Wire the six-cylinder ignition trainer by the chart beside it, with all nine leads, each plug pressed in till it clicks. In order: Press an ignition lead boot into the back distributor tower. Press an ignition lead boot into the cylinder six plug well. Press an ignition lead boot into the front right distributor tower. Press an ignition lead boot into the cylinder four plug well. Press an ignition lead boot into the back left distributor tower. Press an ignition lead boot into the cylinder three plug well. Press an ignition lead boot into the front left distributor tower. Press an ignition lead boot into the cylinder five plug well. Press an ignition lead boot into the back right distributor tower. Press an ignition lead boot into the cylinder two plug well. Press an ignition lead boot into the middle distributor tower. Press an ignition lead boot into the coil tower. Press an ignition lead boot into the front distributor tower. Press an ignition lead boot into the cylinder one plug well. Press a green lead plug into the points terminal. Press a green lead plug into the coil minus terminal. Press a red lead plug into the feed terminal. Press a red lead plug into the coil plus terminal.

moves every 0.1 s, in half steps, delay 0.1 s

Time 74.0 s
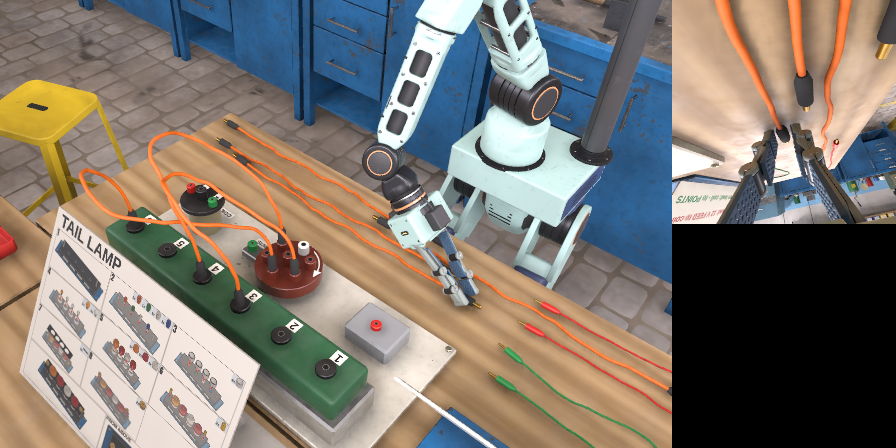C543 R561720443554571454565500576021e556594503

hold
R500502500500498500478
hold
hold
hold
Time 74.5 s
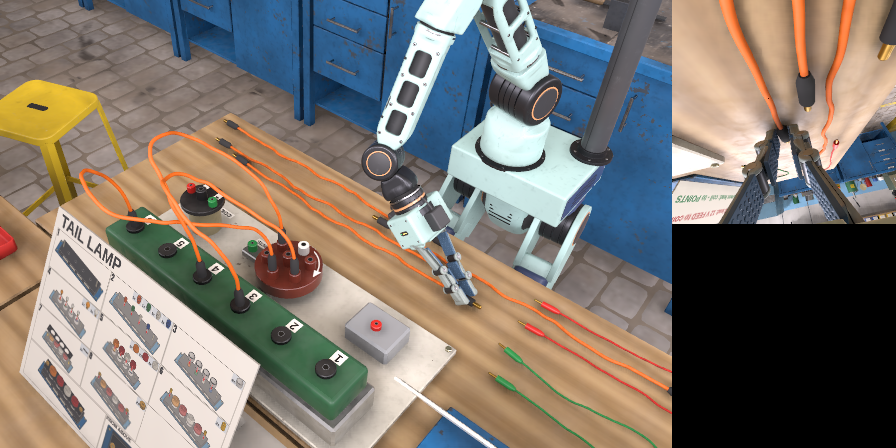C543 R561720443554570454565501576014e556594503

hold
hold
R500482500504500503500
R498446500507498507500
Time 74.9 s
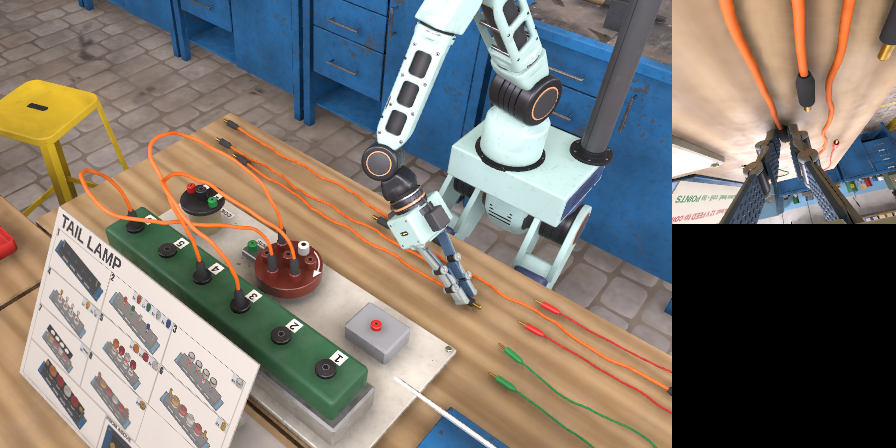C543 R561720443554571454565500576014e556594503

R488420500515492519500
R472414499527484533500
R452418497533480543500
R435428499532480546500
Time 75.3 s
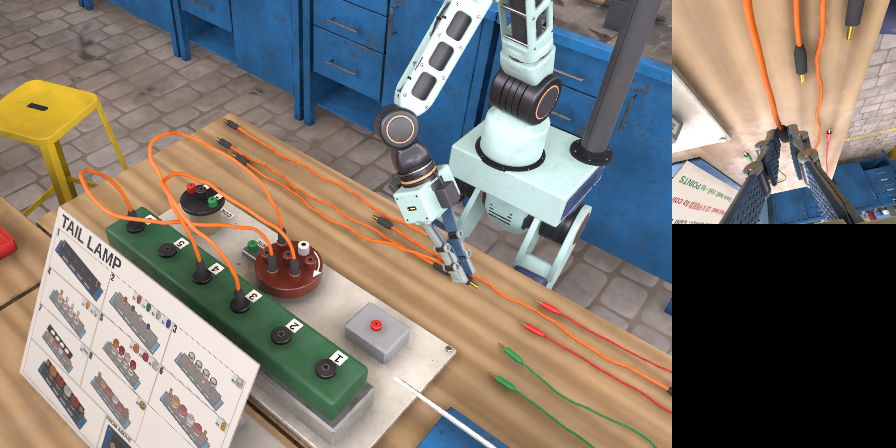C543 R557703443542585469559501581014e572586509

R425438501532482548500
R420446504530482550500
R416452503527482552500
R414456503525482551500
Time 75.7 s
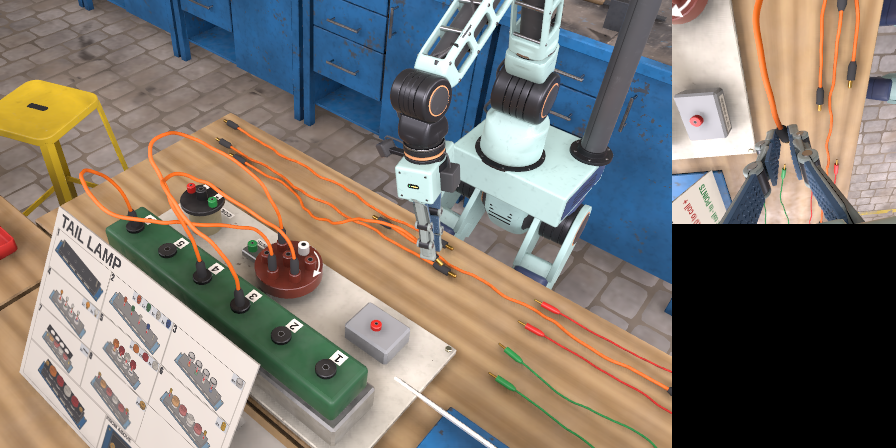C543 R541690444512599493547501588014e581583511

R412462504525482553500
R409468506525480555500
R405478507522480557500
R403490507518482556500
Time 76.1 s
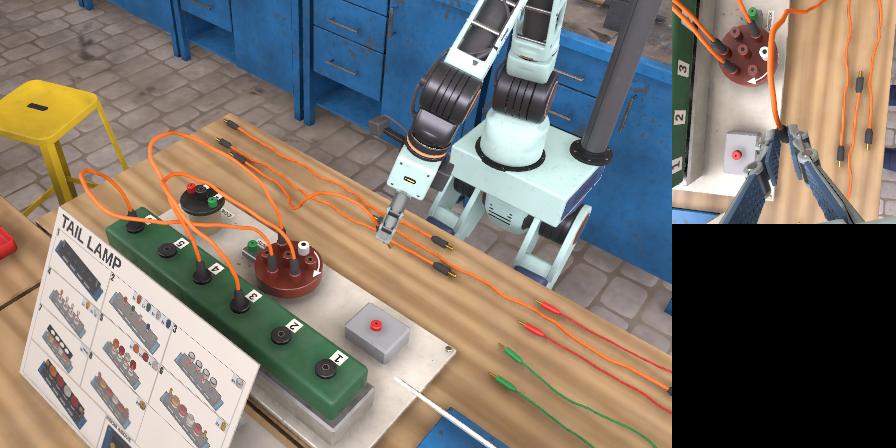C543 R522682445473596509534501594014e583584508

R405508507516482556500
R407528510514480557500
R421546508510482546500
R444554506506488525500
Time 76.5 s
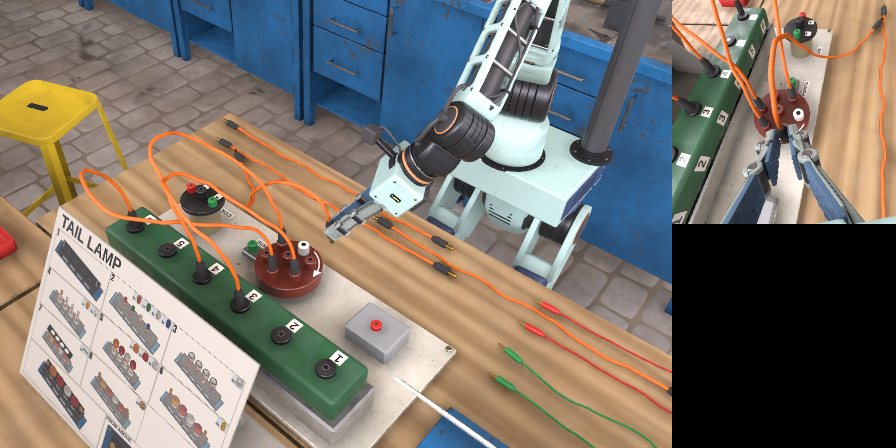C543 R502685447436576513521501598014e584585502

R466542506
R485522503
R498506502500500502500
hold
